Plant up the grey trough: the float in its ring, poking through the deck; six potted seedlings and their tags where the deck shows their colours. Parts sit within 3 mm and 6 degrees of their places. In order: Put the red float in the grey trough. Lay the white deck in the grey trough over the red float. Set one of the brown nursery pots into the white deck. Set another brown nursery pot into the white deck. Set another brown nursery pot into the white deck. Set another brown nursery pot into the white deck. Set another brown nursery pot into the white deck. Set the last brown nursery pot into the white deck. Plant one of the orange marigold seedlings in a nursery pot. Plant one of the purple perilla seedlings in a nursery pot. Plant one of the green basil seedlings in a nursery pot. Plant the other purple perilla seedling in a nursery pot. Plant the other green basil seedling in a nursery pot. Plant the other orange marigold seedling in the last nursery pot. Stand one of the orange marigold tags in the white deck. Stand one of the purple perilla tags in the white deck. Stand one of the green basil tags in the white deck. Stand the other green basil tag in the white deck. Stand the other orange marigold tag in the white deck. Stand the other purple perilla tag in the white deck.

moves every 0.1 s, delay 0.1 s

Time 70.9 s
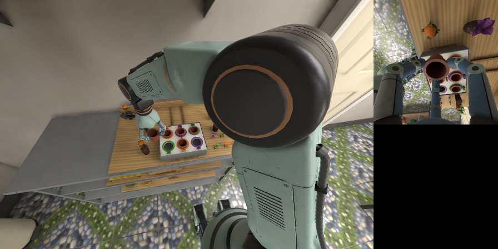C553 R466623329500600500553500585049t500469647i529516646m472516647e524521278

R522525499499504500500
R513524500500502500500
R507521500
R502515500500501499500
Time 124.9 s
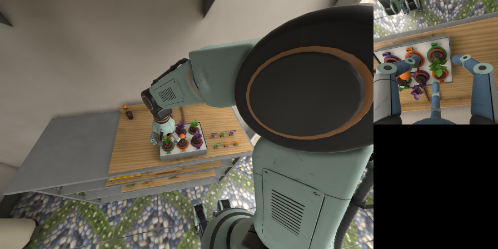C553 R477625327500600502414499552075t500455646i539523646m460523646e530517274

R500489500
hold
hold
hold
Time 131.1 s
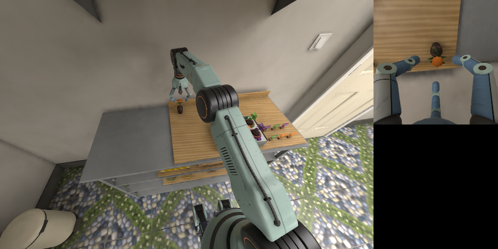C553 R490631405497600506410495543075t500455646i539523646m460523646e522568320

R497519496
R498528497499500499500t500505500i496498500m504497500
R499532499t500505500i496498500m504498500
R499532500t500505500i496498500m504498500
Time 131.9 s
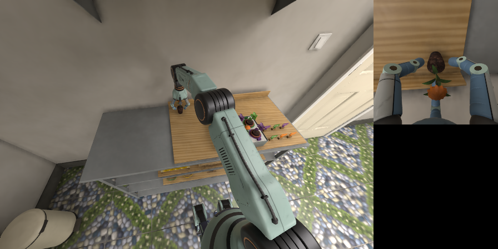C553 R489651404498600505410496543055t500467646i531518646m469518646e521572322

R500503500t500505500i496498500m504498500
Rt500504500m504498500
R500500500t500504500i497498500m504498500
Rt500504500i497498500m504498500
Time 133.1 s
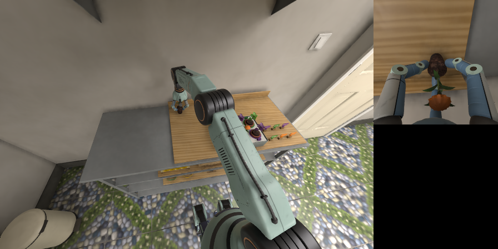C553 R489651404498600505410496544035t500477646i525515646m479512646e521571321

R509478494500508500500i490493496
R516480491499513500500t500508497
R521484487499517501500i490493496m509495496
R523490485499518500500t500509497i489493496m510494496
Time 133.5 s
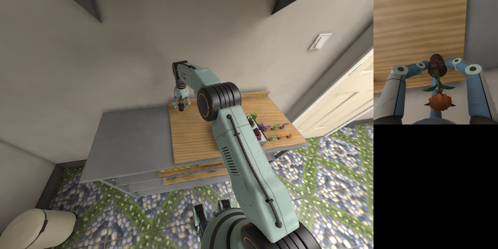C553 R494643401499600505418496557035t500477646i525515646m479512646e525560318

R523493485499519500500t500510496i488493495
R522495486499519500500i487492495m511494495
R522495486499519500500t500510496i486491494m513494495
R522495486499520500500
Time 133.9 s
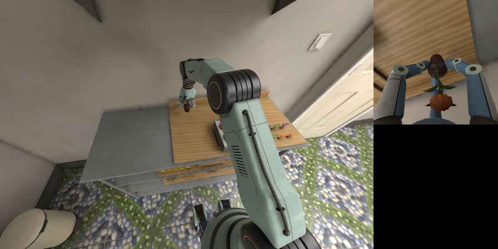C553 R504640394500600505437496578034t500478646i525515646m479511646e530549313

R522496486499520500500m513495495
R522496486499519499500
R521496487499518499500
R521496487499519500500
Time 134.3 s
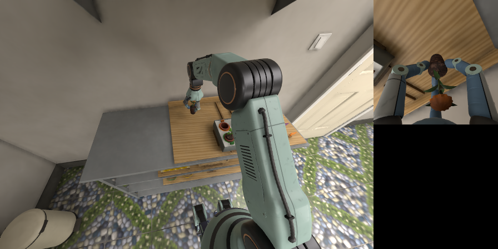C553 R514638388501600504463497593034t500478646i525514646m480511646e535542308

R520496487500519500500
R521496486500519500500i485493494
R521495486499520500500
R520495487499519499500
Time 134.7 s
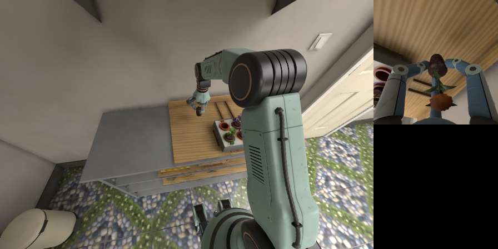C553 R523637382502600504492496600034t500478646i525515646m480511646e539535304

R521496487499519499500
R522496486500519499500
R522496486500519500500
R521496486500519500500
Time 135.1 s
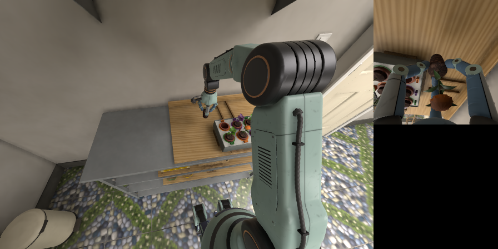C553 R533635376503600503521497598034t500478646i525515646m479511646e543530299

R521496487500519499500m513496495
R522495486500519499500
R523496486500519499500
R524495485500519499500
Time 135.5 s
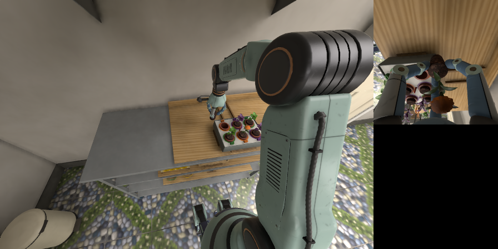C553 R542633370505600502549496587033t500479646i525516646m479511646e547526294

R522496486500517499500
R520497487500516500500i486491494m514497495
R517499489500514500500
R515500491500511499500
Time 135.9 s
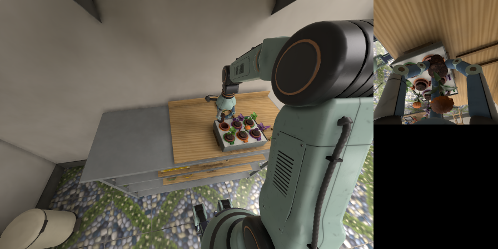C553 R552632364505600501569495572033t500479646i525515646m480512646e550523290

R512504492500508499500
R508506494500506499500
R504504497
R502501500500501500500
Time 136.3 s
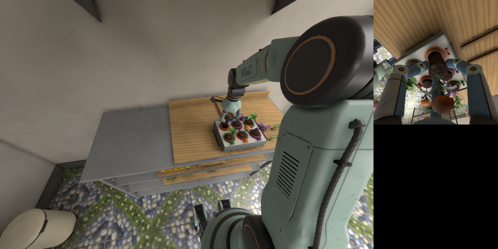C553 R556633361506600501577494563033t500479646i526515646m480512646e551522289

Ri484492493m513497495
R500500500
R499501499
R499508498499500500500
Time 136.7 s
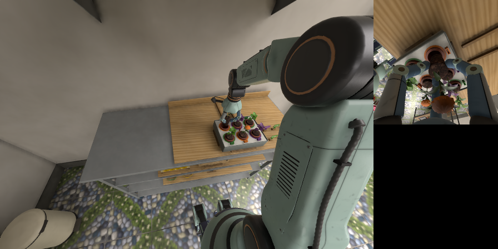C553 R556634361506600501577495563033t500479646i526515646m480512646e551522289

R500516497498500501500
R500522498
R500522499
R500517500
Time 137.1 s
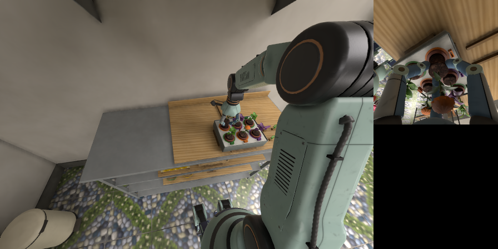C553 R556641360505600499577496563033t500479646i526515646m480513646e551525293

R500512500
R500507500
hold
hold
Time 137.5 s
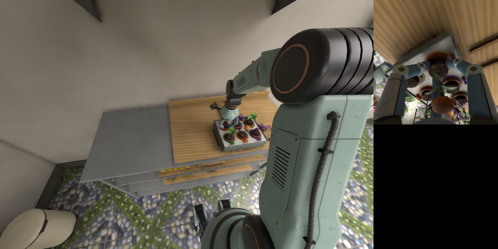C553 R556645360505600499577496563033t500479646i526516646m480513646e551527295

R500501500t500504498i491496497m507499498
R500500500t500499500i500499500m500499500
R500499500t500498500i502501500m498501500
R500497500t500496500i503502500m497502500
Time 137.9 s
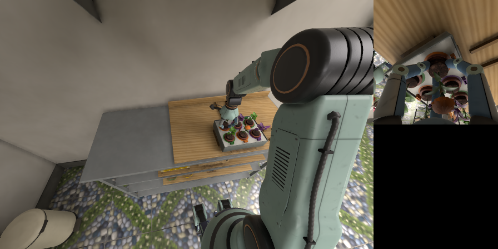C553 R556645360505600499577496563036t500478646i527516646m479513646e551527295

R500490500t500487500i509505500m491506500
R500482500t500478500i517509500m483510500
R500473500i512506500m485508500
R500467500t500490500i504502500m490505500
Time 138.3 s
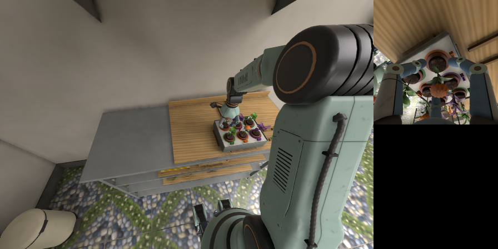C553 R556639360505600499577496563064t500461646i538522646m468519646e551524291

R500465500
R500467501
R500473501
R500479500
